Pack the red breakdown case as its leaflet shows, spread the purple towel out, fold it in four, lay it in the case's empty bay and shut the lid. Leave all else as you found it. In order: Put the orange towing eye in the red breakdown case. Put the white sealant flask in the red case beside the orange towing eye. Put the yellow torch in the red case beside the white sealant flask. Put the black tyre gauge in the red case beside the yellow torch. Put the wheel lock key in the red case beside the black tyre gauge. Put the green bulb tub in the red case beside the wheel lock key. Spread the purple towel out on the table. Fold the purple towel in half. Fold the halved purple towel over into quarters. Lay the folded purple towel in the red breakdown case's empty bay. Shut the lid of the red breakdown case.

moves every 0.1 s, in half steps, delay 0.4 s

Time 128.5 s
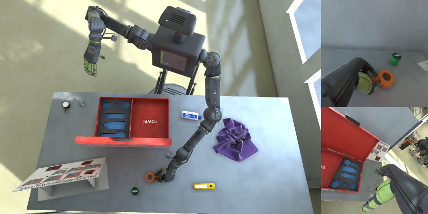C567 R420763425500600499464499407096t515488623i521606624m504606625r487607622l472604602e407755509 L502858288426567494493501600006t516469624i517440624m506456571r490460563l479460556e584811372

L548412499499508502500t503482492i503517492m500500497r500499497l500499498
L582432497501514502500t503487495i502513495m500500497l500499498
L608460492500518500500t502491497i501509497m500500497r500499498
L618480491500520500500t502494498i499507497m500499498r500499499
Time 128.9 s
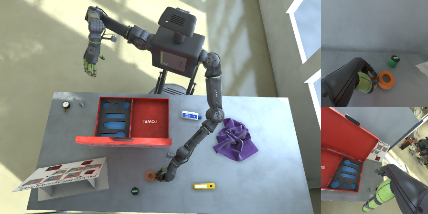C567 R420763424500600499464500407096t515488623i521606624m504606625r487607622l472604602e407755509 L503850288426567495493500600000t514463623i517442624m506456567r490460560l479460554e587809371

L620494490500520500500t502495499i500505498
L621496492498520501500t502495499i501504499r499499499
L621504500500522500500i500503500r499499499
L616504512500524500500t500508503i499493503m500501511r500501509l501502508
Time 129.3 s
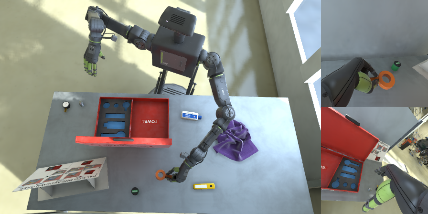C567 R420763425500600499464499407096t515488623i521606624m504606625r487607622l472604602e407755509 L521839286426567503504500600000t514463623i517442624m506456564r490459557l478459551e601802371

L600500542500526500500i498493503m500501508r500501507l501502506
L581500572500528500500
L549498598498528501500m500500502r500500502l500500502e579502550
L517498603500524500500m500500502r500500502e576498553
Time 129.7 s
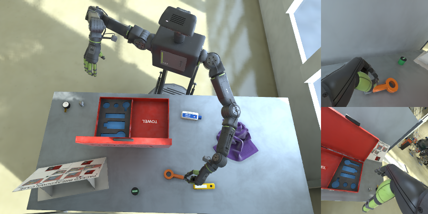C567 R420763424500600499464499407096t515488623i521606624m504606625r487607622l472604602e407755509 L547838285427567514519500598000t515459622i517447623m506455563r490458556l478459551e609804374

L500500565m500500502r500500502l500500502e542496530
Lm500500502
hold
hold
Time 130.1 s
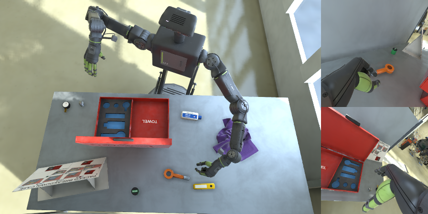C567 R420763424500600499464499407096t515488623i521606624m504606625r487607622l472604602e407755509 L562838302431567528538501593004t515467625i515439626m506457572r490459564l479461558e623804382

hold
hold
L486500496498498492500t500504500i500497500
L469504486495494483500t500515500i500485500
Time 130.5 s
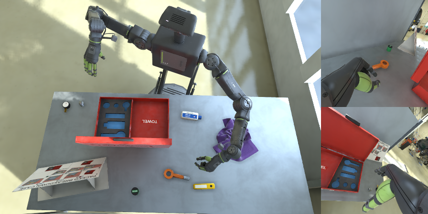C567 R420763424500600499464499407096t515488623i521606624m504606625r487607622l472604602e407755509 L562839307432567530541500591004t515467625i515439626m506457574r490459566l479461559e628804386

L445508474490492472500t500515500i500485500
L427512465488488464500
L411514459485486456500
L406516454484484453500
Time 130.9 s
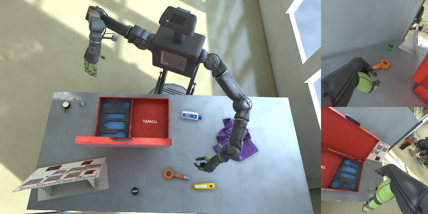C567 R420763424500600499464499407096t515488623i521606624m504606625r487607622l472604602e407755509 L560839306434570529540499592006t515469625i515438626m506457574r490459566l479461559e628804385

L412518457483484455500
L424520462484486461500
L453524476490492474500
L481526491496496487500
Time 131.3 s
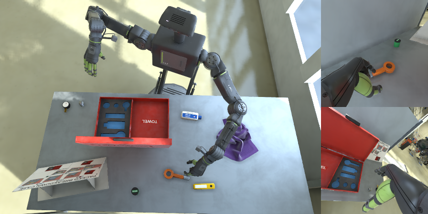C567 R420763424500600499464499407096t515488623i521606624m504606625r487607622l472604602e407755509 L544843298455588517531498595027t515482625i515424626m506457574r490459566l479461559e618800377

L498518499
hold
L504500501
hold
